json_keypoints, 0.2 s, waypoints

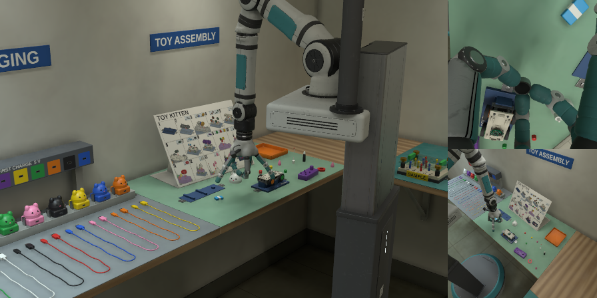R 399 -127 78, 0 0 -100, 63 -77 0, 17, tips 0 -17 132, 103 -33 138, 9 13 132, -9 13 132, -102 -33 138. Base. Camera -467 1634 811, 45 -84 -30, -88 -48 0
{"arm": {"points": [398.9, -126.8, 197.6, 387.5, -112.9, 77.6, 410.8, -141.5, 77.7], "thumb": [0.0, -17.1, 131.9], "index": [102.8, -33.4, 137.6], "middle": [9.5, 13.2, 132.2], "ring": [-9.4, 12.9, 132.3], "little": [-102.0, -32.8, 137.7]}, "base": [0.0, 0.0, 0.000]}

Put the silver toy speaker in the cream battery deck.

{"arm": {"points": [367.1, -235.8, 207.6, 353.5, -225.0, 87.7, 380.0, -246.2, 87.6], "thumb": [0.0, -15.7, 130.9], "index": [102.8, -33.3, 137.6], "middle": [8.5, 12.3, 131.3], "ring": [-8.5, 11.9, 132.7], "little": [-102.1, -32.8, 137.6]}, "base": [0.0, -0.1, 0.000]}
